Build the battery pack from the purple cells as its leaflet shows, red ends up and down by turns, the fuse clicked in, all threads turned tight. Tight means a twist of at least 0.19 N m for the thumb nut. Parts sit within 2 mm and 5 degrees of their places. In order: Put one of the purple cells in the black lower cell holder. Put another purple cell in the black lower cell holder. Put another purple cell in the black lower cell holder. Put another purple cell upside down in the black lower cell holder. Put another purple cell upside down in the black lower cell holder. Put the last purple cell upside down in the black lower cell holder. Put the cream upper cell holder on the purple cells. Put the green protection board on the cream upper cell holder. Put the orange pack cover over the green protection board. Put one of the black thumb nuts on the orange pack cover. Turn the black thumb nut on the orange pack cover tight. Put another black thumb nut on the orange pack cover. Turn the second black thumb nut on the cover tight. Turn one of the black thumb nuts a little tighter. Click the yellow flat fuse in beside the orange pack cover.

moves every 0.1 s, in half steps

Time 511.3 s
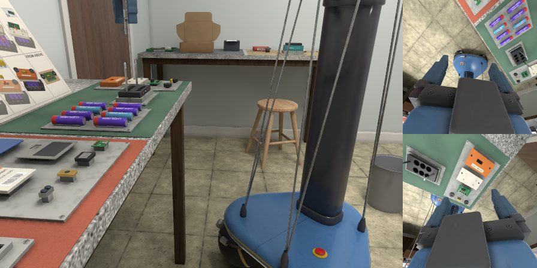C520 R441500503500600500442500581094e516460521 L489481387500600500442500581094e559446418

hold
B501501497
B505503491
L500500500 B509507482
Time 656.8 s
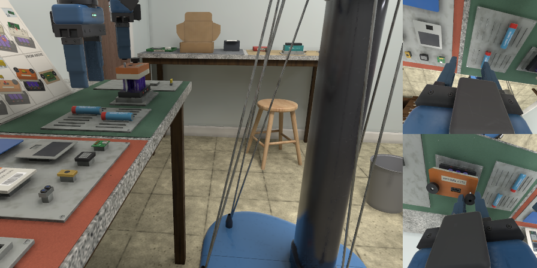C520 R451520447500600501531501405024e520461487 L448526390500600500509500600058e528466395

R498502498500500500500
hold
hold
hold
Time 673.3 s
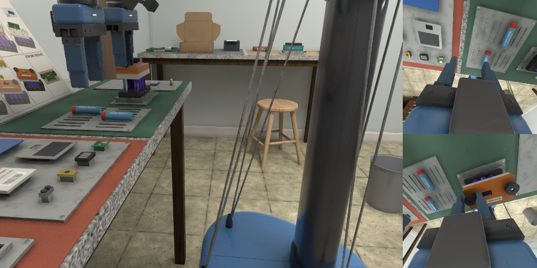C520 R451525447499600501521500598030e520461487 L448526391500600500509500600058e528466395

R500500500500384500500
R500498500500384500500
R502498500500382500500
R502500500502382498500
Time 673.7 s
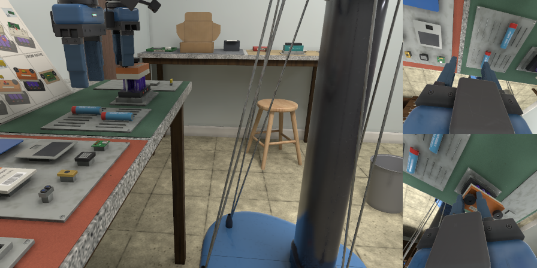C520 R451525447499600500428500570030e520462488 L448526391500600500509500600058e528466395

R500500500502384500500
R500500500500384500500
R500500500500382500500
R500500500500384500500
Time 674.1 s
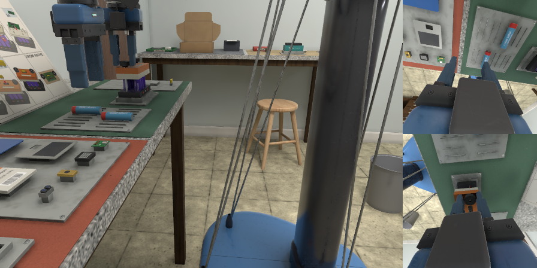C520 R451525447499600500400499499030e520461487 L448526391500600500509500600058e528466395

R500498500500384500500
R500498500502382500500
R500500500502382500500
R500500500500382500500
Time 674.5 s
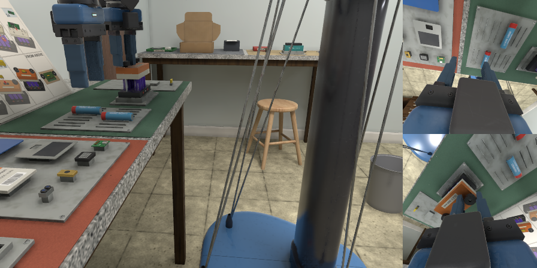C520 R451525447500600500448500415030e520461487 L448526391500600500509500600058e528466395

R500500500500384500491
R502500500500384500500
R502500500500398500500
R500498500500482500500
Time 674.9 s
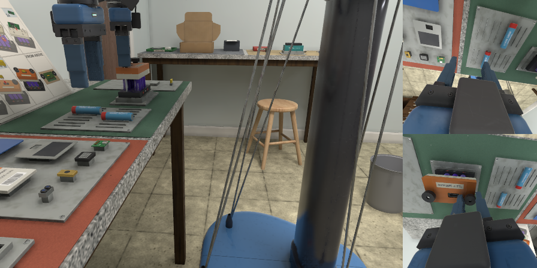C520 R451525447500600500519500402024e520461487 L448526391500600500509500600058e528466395

R500498500500572500500
R500498500500610500500
R500498500500618500500
R500498500500618500500
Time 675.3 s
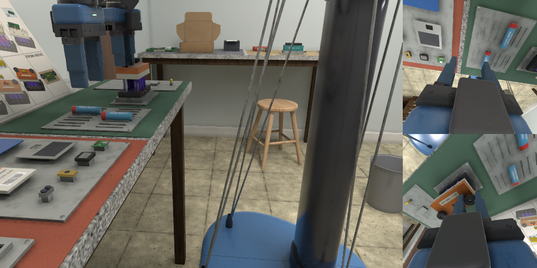C520 R451525447500600500442500419024e520461487 L448526390500600500509500600058e528466395

R500498500500618500500
R500498500500618500500
R500498500500618502500
R500498500500616502500
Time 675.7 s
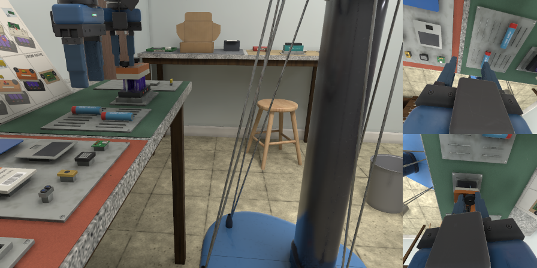C520 R451525447499600501400499495024e520461487 L448526391500600500509500600058e528466395

R500498500498616500500
R500500500498618500500
R500500500500618500500
R500500500500616500500
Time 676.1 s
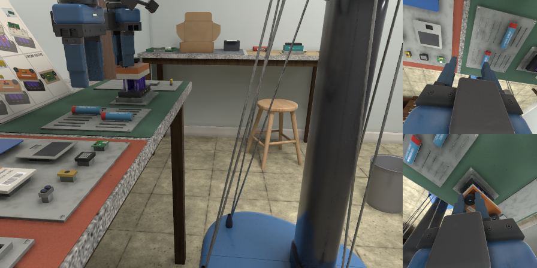C520 R451525447500600500434500575024e520461487 L448526391500600500509500600058e528466395

R500500500500618500500
R500498500500618500500
R500498500500616502500
R500498500500616502500
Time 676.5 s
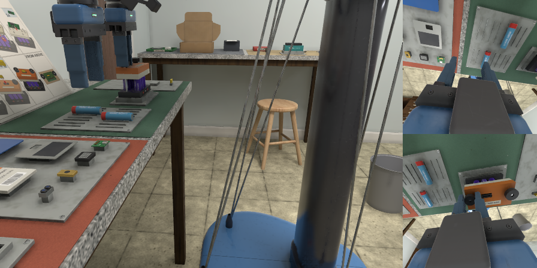C520 R451525447499600501517499599024e520461487 L448526391500600500509500600058e528466395

R500498500500618500500
R500500500500618500500
R500500500500618502500
R500498500500618502500
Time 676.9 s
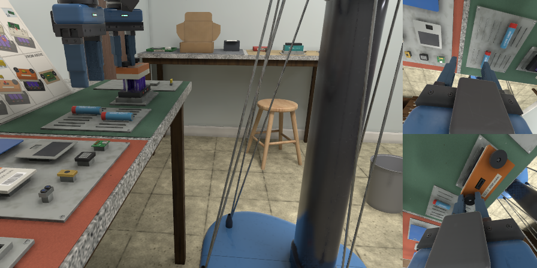C520 R451525447500600501588500548024e520461487 L448526391500600500509500600058e528466395

R500498500498618502500
R500500500498618502500
R500500500500616500510
R500500500500616500506
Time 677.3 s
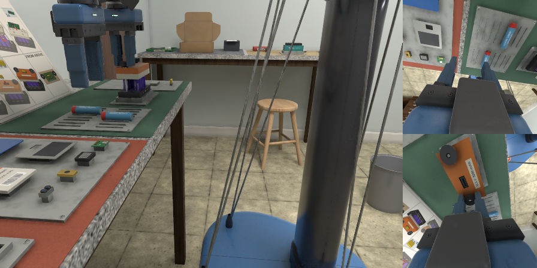C520 R451525447500600501592500461024e520461487 L448526391500600500509500600058e528466395

R500500500500602502500
R500500500500518502500
R500500500500428500500
R500498500500390500500
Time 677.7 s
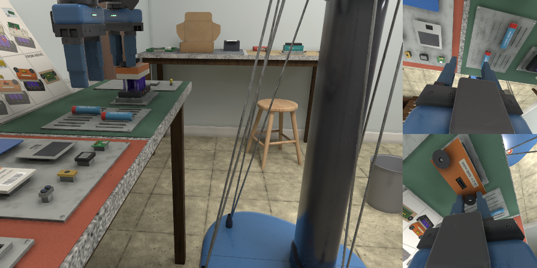C520 R451525447500600501591501457030e520461487 L448526391500600500509500600058e528466395

R500498500500384500500
R502500500500382498500
R500500500502382498500
R500500500500382500500
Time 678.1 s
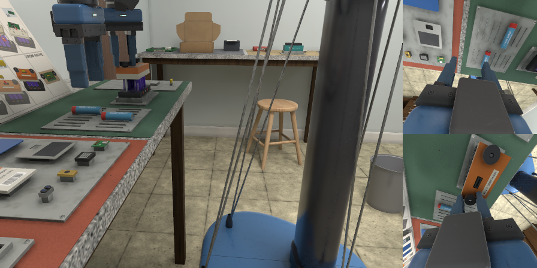C520 R451525447500600501590500544030e520461487 L448526391500600500509500600058e528466395

R500500500500382500500
R500500502500384500500
R500498500500384500500
R502498500500384500500
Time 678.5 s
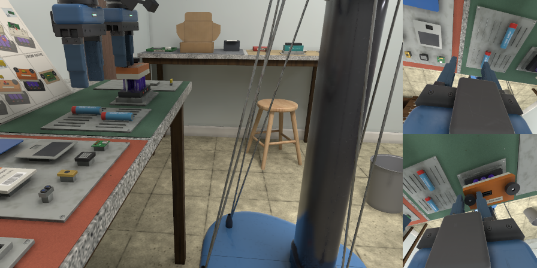C520 R451525447499600500522500598030e520461487 L448526391500600500509500600058e528466395

R502500500502382500500
R500500500502382500500
R500500500500382500500
R500500500500384498500
